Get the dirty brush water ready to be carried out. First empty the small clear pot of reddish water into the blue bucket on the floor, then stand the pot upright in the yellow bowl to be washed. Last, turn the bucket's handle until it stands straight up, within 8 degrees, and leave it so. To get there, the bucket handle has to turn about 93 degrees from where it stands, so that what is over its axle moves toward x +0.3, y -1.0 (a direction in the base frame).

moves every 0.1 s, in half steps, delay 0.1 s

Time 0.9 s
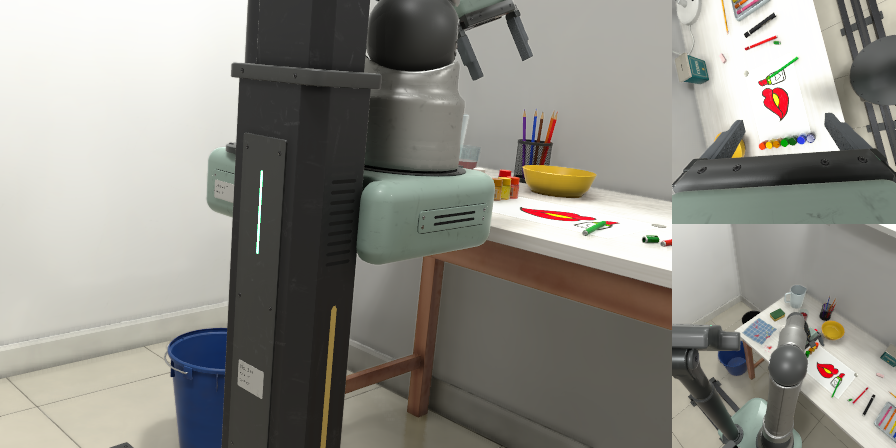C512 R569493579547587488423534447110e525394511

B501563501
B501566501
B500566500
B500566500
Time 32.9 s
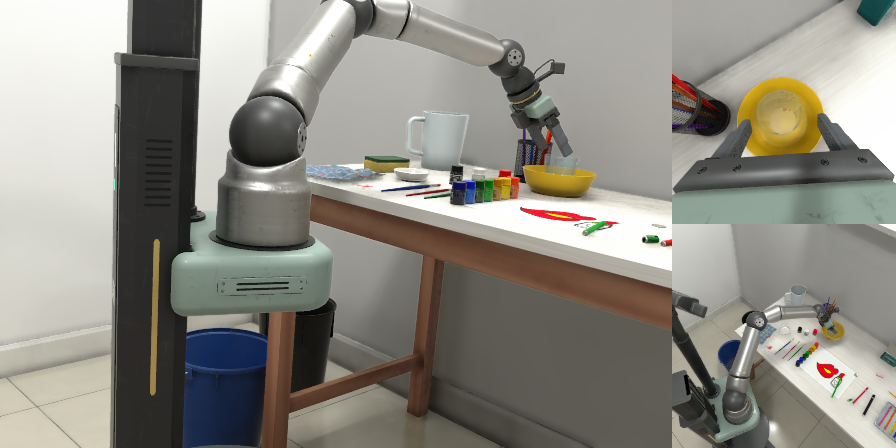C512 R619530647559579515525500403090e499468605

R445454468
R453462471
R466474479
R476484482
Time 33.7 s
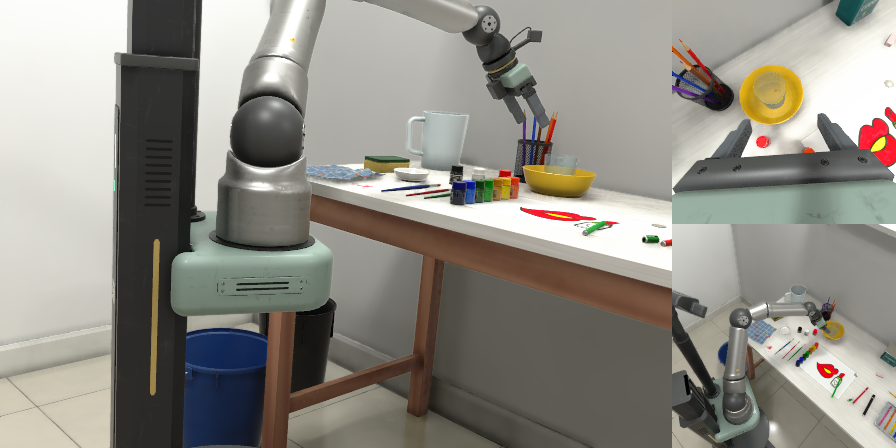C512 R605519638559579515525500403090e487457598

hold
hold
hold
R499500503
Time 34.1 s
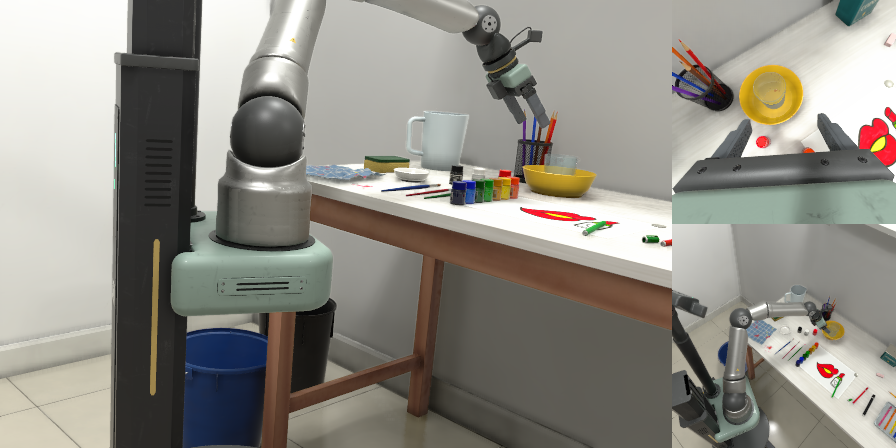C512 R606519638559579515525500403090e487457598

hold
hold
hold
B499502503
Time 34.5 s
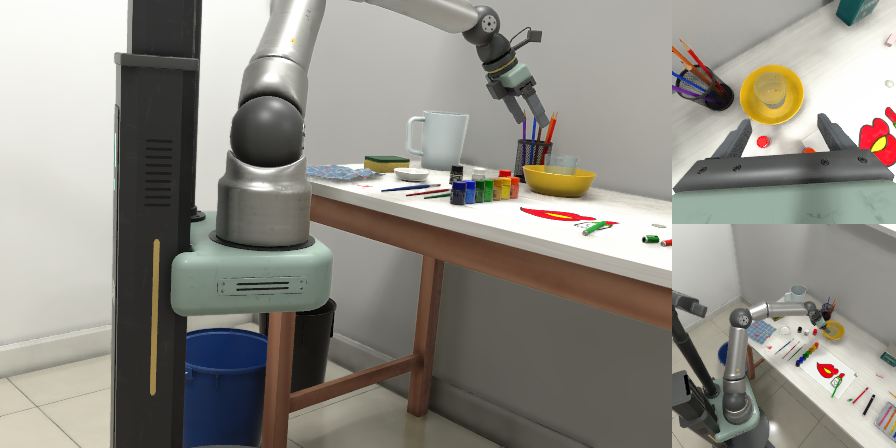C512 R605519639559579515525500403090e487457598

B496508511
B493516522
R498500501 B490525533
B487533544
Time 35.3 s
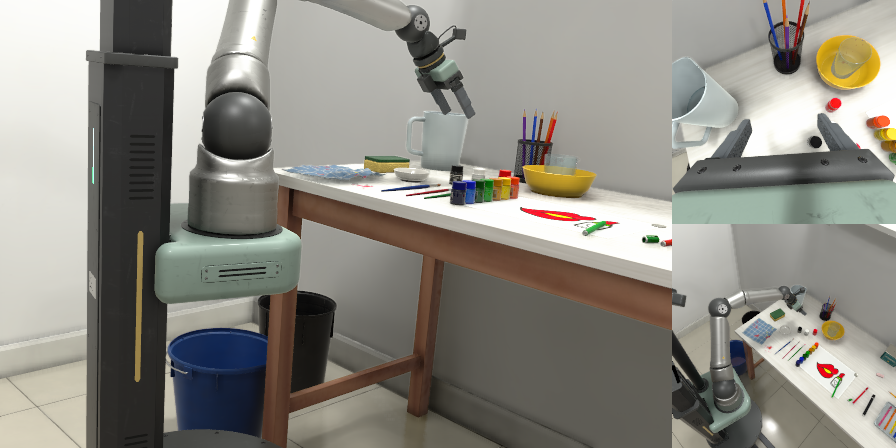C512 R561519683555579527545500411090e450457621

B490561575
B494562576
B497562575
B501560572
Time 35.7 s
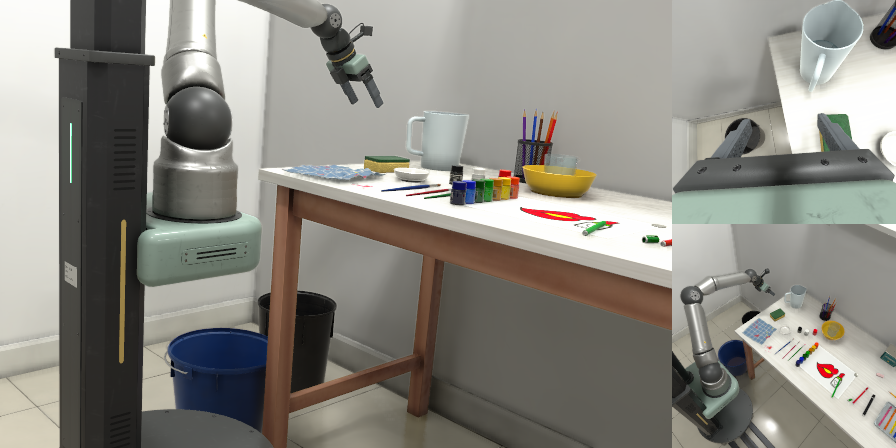C512 R506519725547579539564500424090e413457638

B504556568
B506550563
B508542555
B508535546
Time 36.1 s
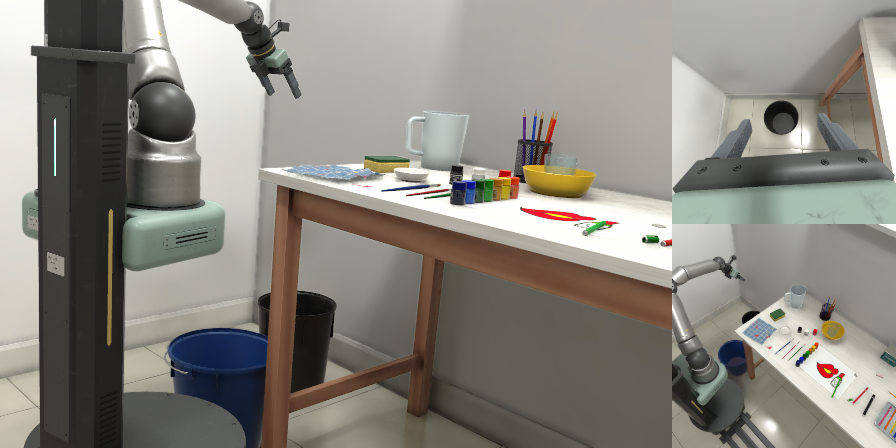C512 R455519754538579548579500438090e384458650

B507527536
B506519526
B503510514
hold
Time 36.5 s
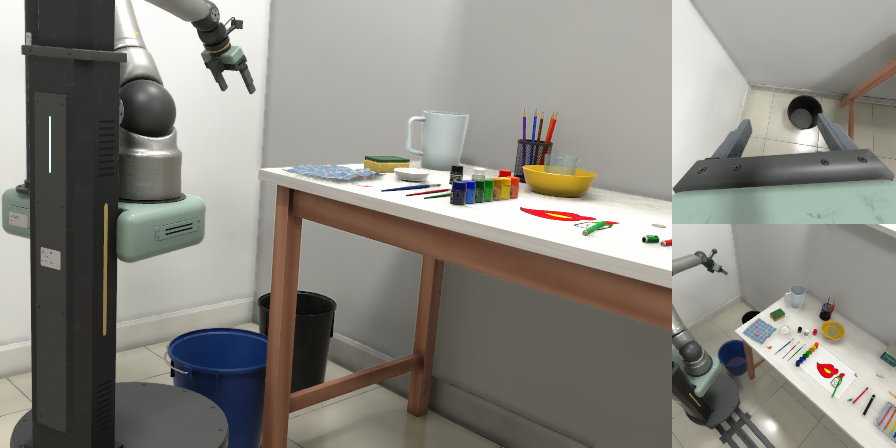C512 R430519765533579551584500447090e372457654

hold
hold
hold
hold
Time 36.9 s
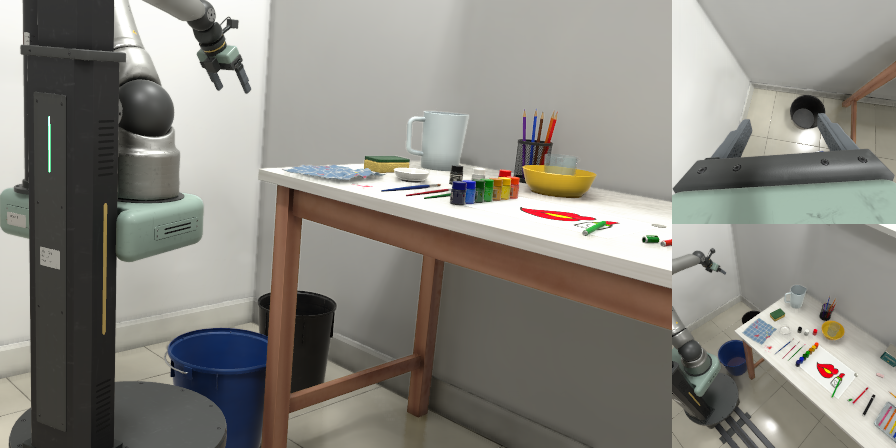C512 R430519765533579552585500447090e372457654

R495508496
R490520492502500501500
R481536487505500504500
R472550482506500506500
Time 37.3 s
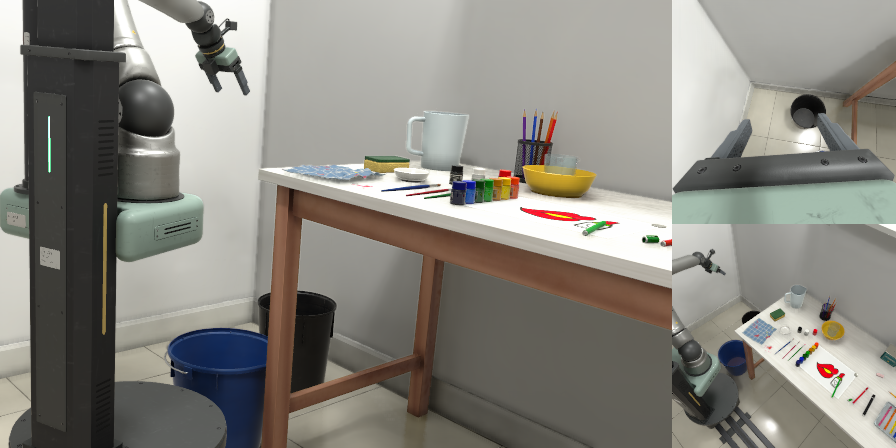C512 R428522764532579553585501447090e371457652

R464566475508502507500
R459578470511502510500
R459586465513504513500
R462590462512506515500
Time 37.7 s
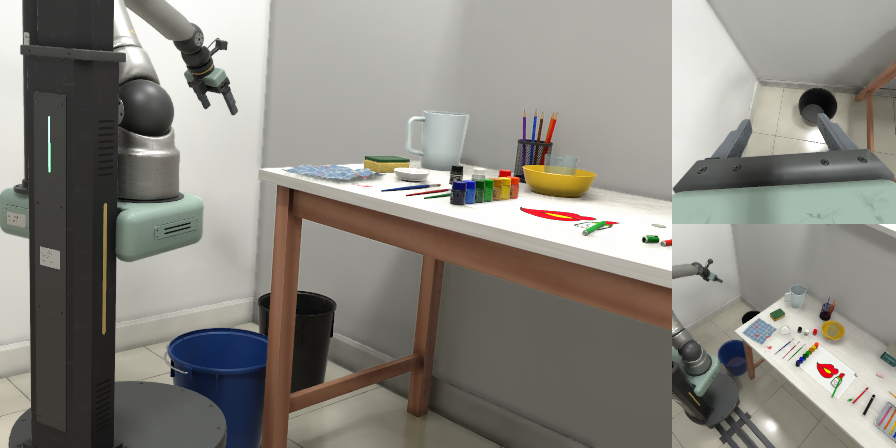C512 R420537758527577558584511446090e370454648

R463588465512506515500
R472584465510508514460
R472584465510512514460e590482528
R469586467510514516460e582500540
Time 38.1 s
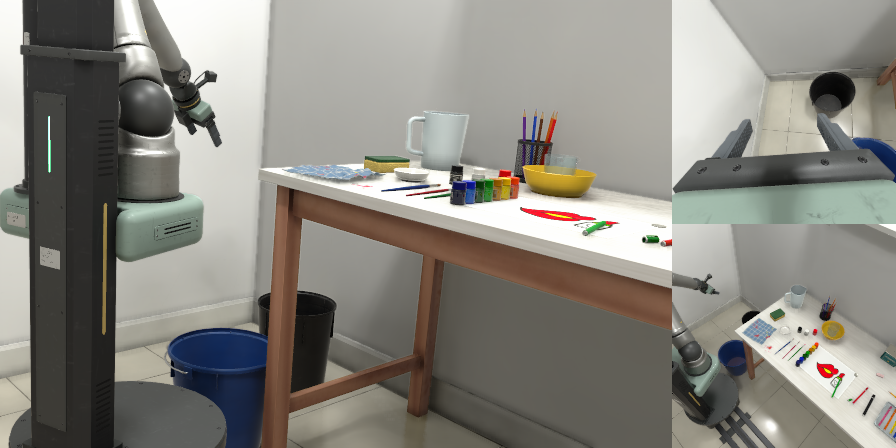C512 R413557750524574563578524442061e385449652

R466590470510514516460e558518549
R468596470509516518464e532536557
R470602471507520517500e511550561
R473602472505524516500e499560561
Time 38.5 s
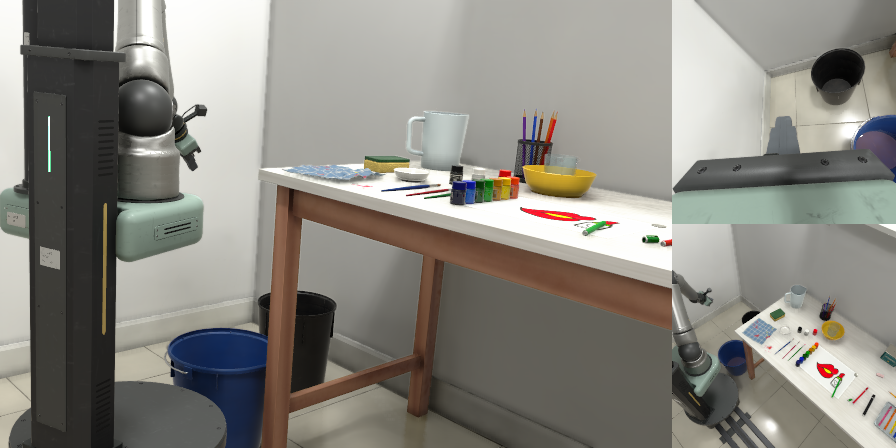C512 R406577743523572566566538435000e393457664

R478600472504526514500e487566559
R480602470504528514500e479572556
R481602468503530511500
R482600465501532511500
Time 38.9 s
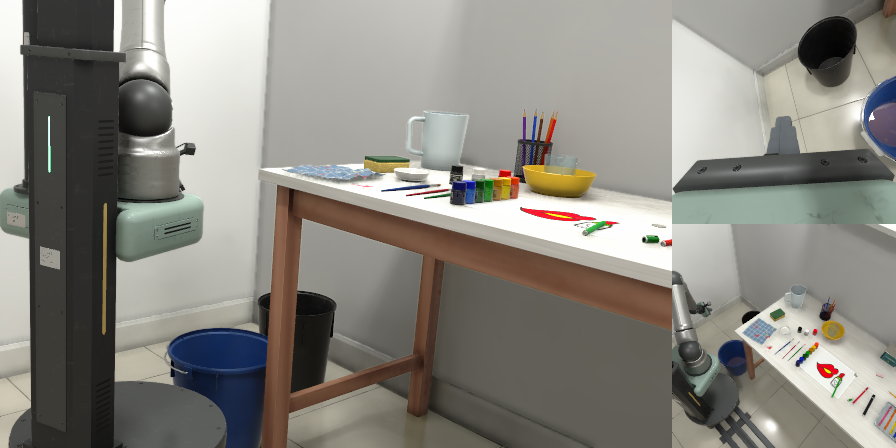C512 R402600736528573563547546425000e389473676

R485598461499532510500
R489598458497534508500
R489594458496534505500
R489592456494536504500
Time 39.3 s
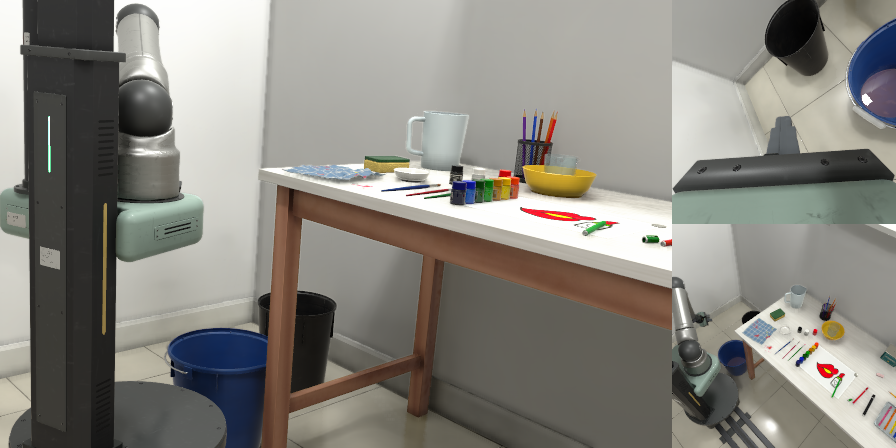C512 R399622728539575553523548415000e383491684

R491590457495536503500
R492590460493536502500
R492588461491534501500
R492586466490534499500
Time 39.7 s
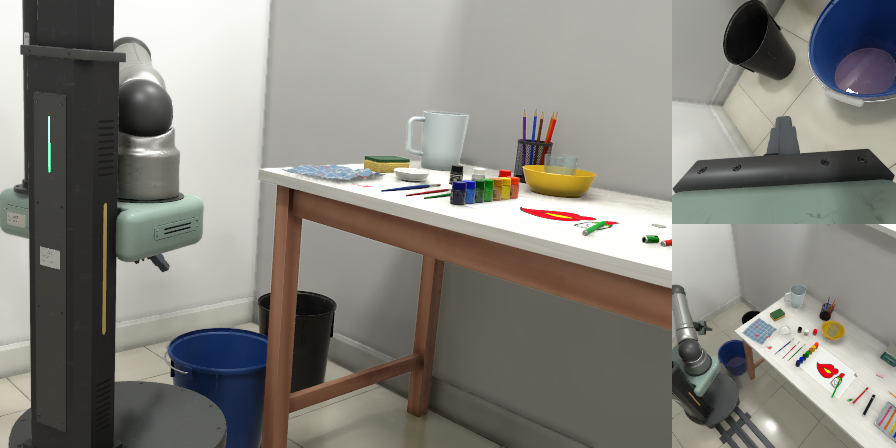C512 R397642719550578537497544410000e380509688

R492586468489532496500
R492586472491526497500
R493578477492520499500
R496566482494516498500
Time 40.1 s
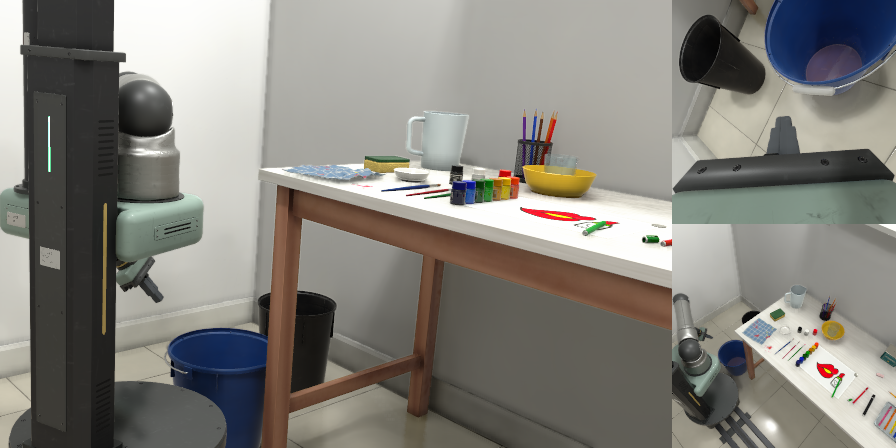C512 R395661712558579519478538410000e380529689

R496550486496510499500
R497532491
R499516497
R500508500500500500500
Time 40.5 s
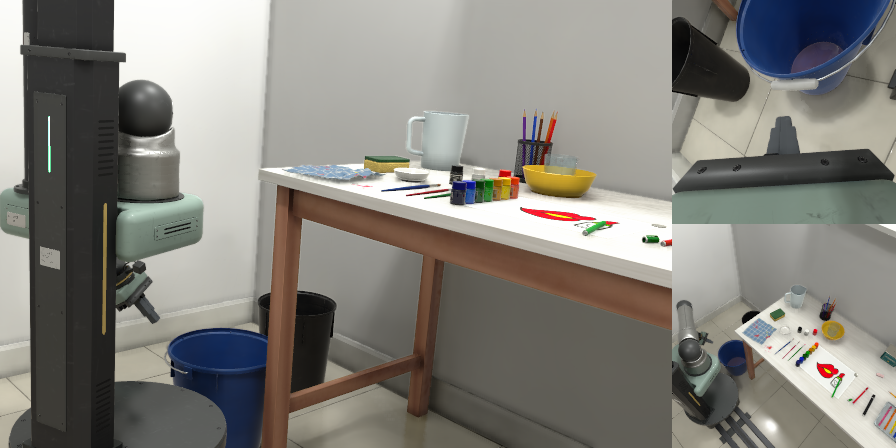C512 R394671709560579513473535411000e380538689

hold
hold
hold
hold
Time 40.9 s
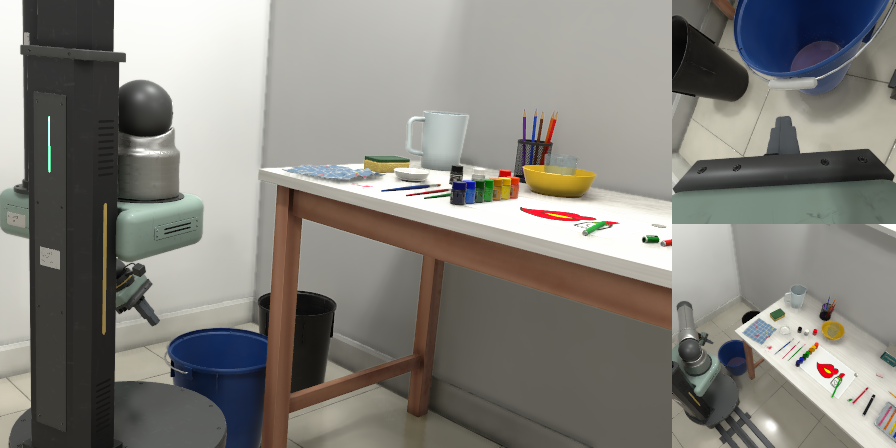C512 R394671709560579513473535411000e380538689

hold
R503498499
hold
R500500500
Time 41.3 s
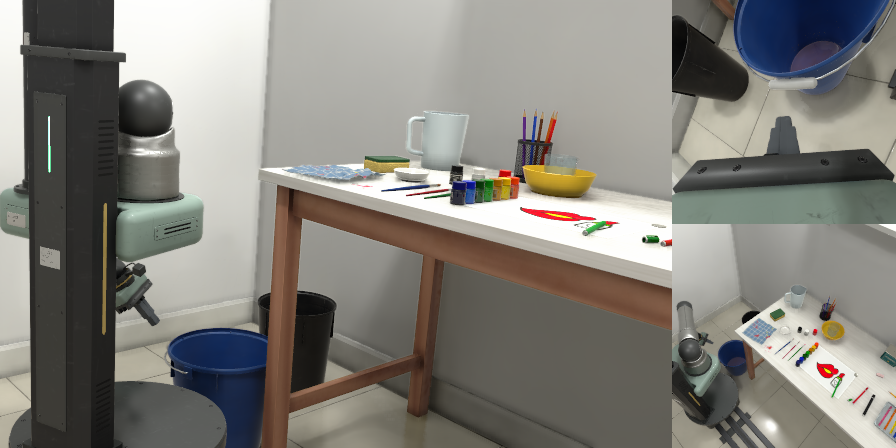C512 R395671709560579513473535411000e380538689

hold
hold
R506508500
R513518500
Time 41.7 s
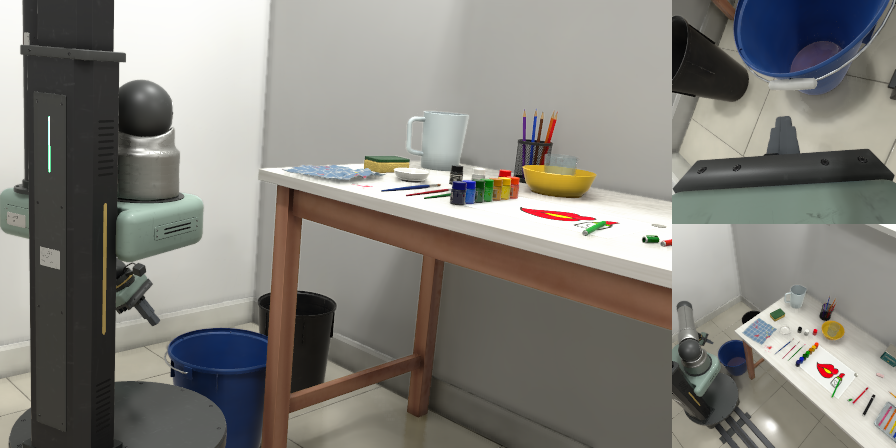C512 R395671709560579513473536411000e380538689

R523532499
R531544496500498500500
R535550495
R538548494500498500500
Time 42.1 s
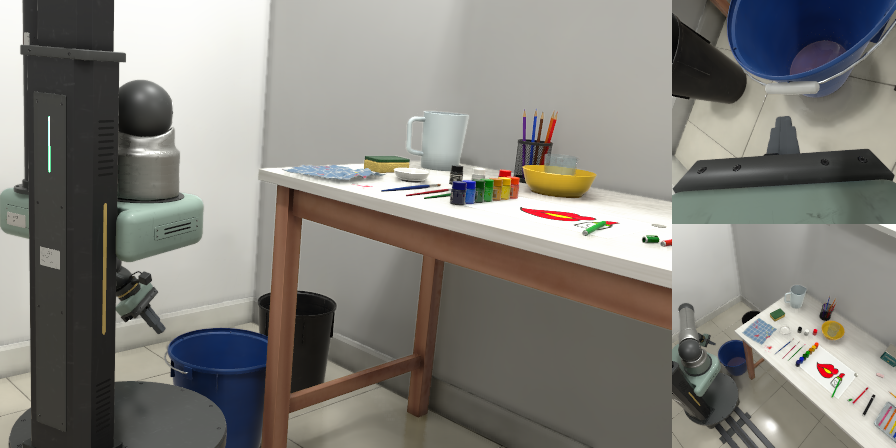C512 R399678709560579513473535410000e382544688

R537544491
R531538489
R527530490
R521524492e518520497
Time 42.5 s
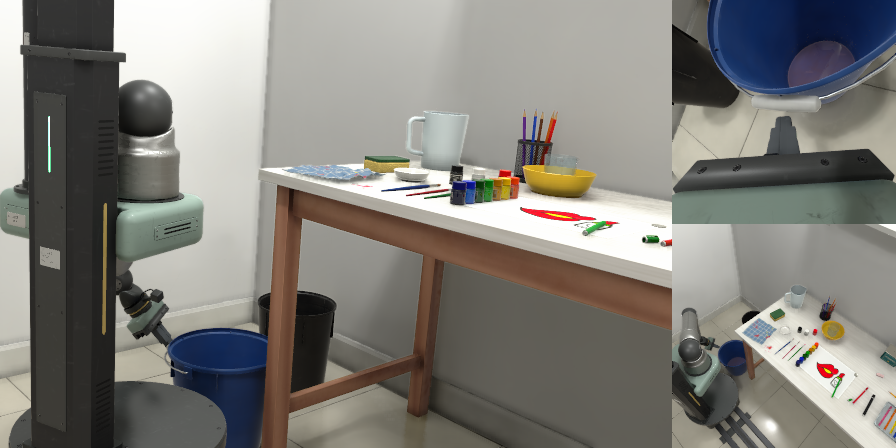C512 R408689706560579514474535410000e385554686

R517516493e515514499
R510508495e506506500
R503504497e498502499
R503502499
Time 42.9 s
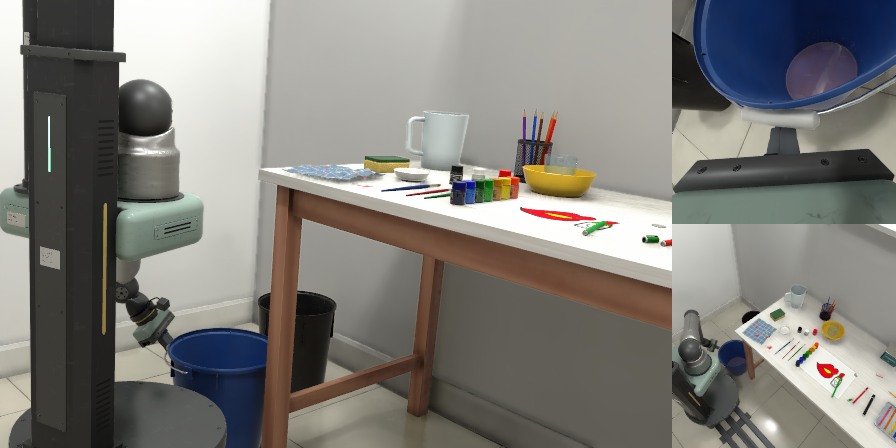C512 R411692705560579514474535410000e387556686

hold
hold
R500494500
R500488500
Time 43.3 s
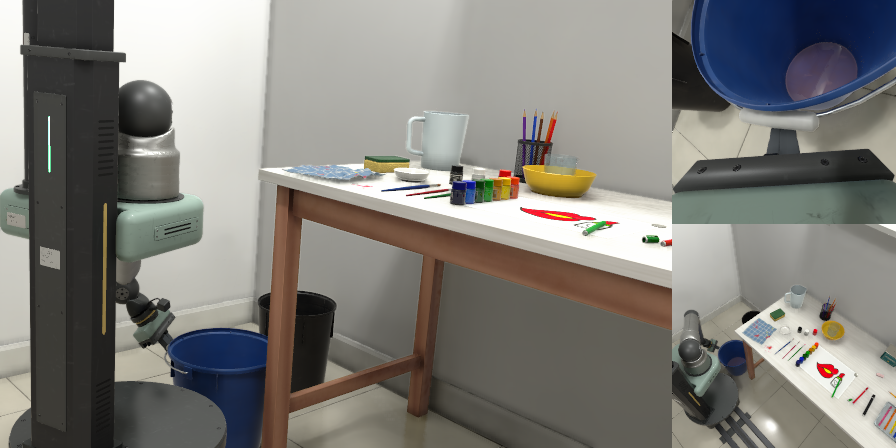C512 R411692705560579514474535410000e387556686

R499482502
R499474502
R500468500
R501464498
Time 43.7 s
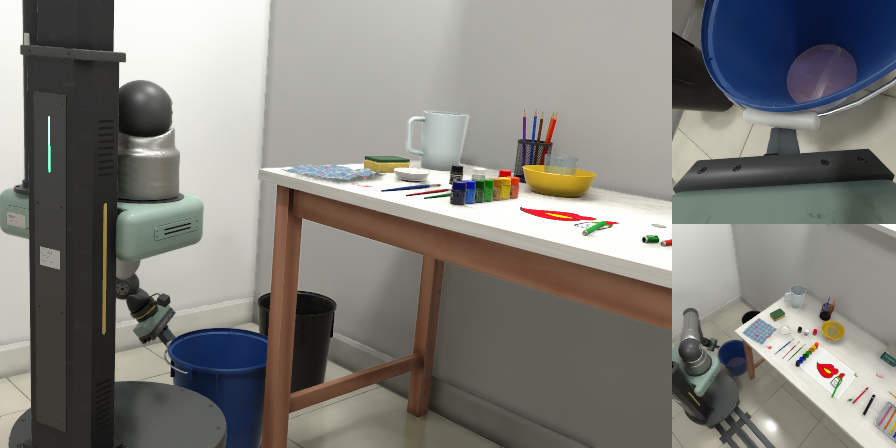C512 R411687705560579514474536410000e386550688

R503456497
R507448498
R512440496
R518434489
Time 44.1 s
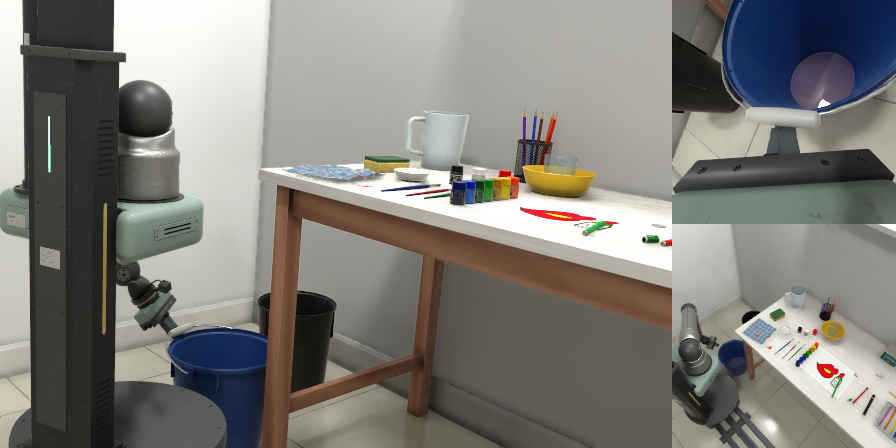C512 R412677705560579514474536410000e385538690

R528432484e509432509
R535434482
R543440478
R547446473
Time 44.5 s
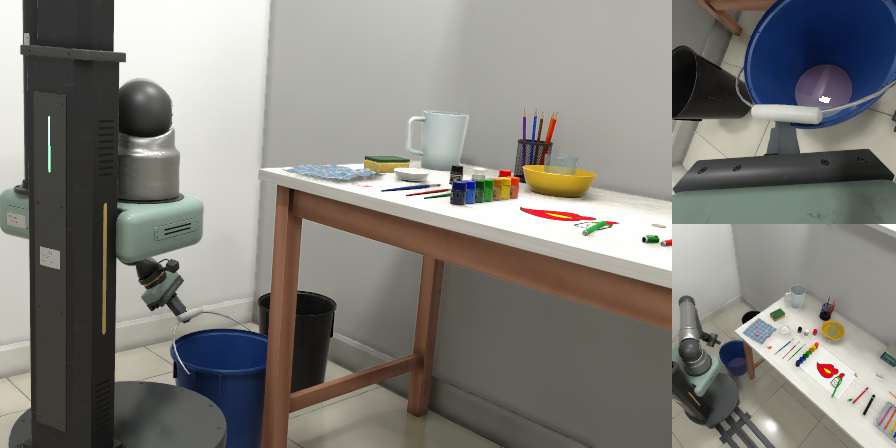C512 R419662701559579514474536410000e387523692

R554454470
R557462468
R557472468
R551482473
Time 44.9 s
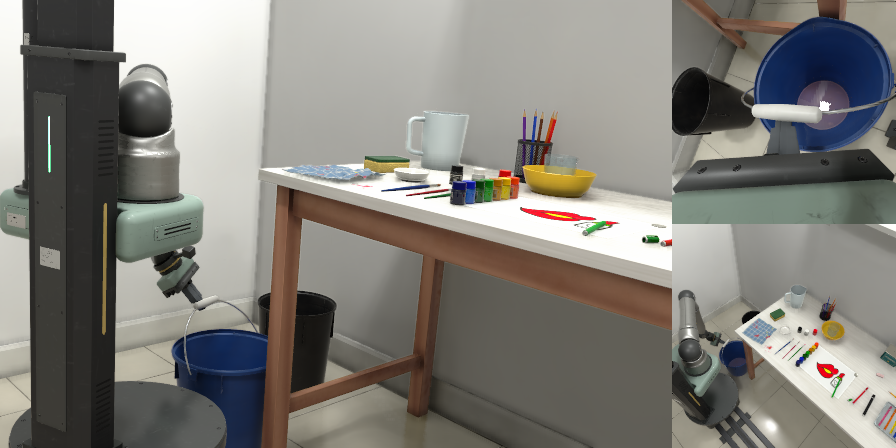C512 R431652695560579514474536410000e391515692

R544490475
R537494478
R530498485
R525500487
